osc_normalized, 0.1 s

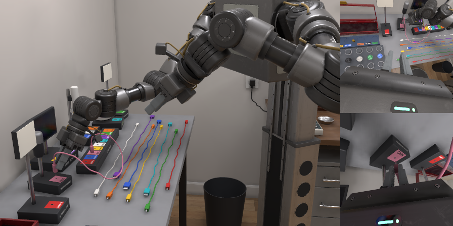R 758 -69 84, 55 17 -82, -30 95 0, 12. L 538 270 347, 46 -54 -71, -77 -64 0, 20. Base. Camera 832 1128 625, -35 -89 -31, -93 37 -2

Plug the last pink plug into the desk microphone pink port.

[0.001, 0.001, -0.004, 0.000, 0.000, 0.000, 0.99, 0.000, 0.000, 0.000, 0.000, 0.000, 0.000, 0.64, 0.000, 0.000, 0.000]
